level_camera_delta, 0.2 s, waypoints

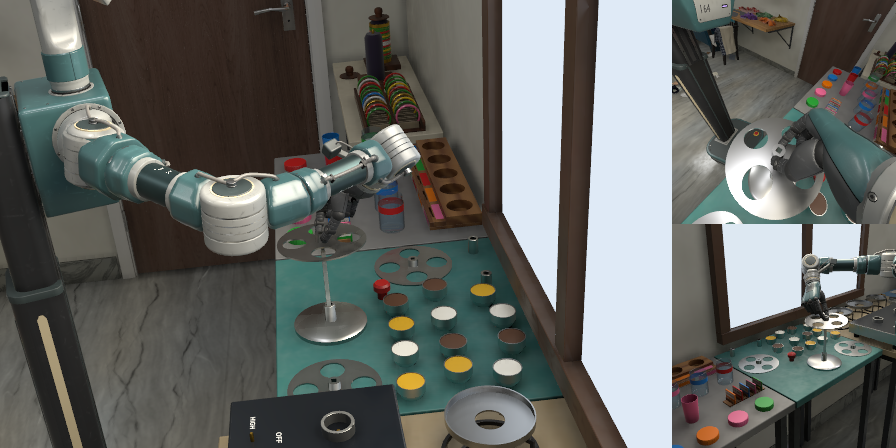R -88 745 1429, -42 89 -19, -37 3 93, 8, tips 18 30 124, 17 61 126, 7 45 62, -10 43 56, -22 42 51. Base. Camera 1745, -4 46 89, 100 9 0

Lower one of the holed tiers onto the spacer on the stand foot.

R500510500501502500492t502517495i502484494m500500501r500499500l501499500 B500499500
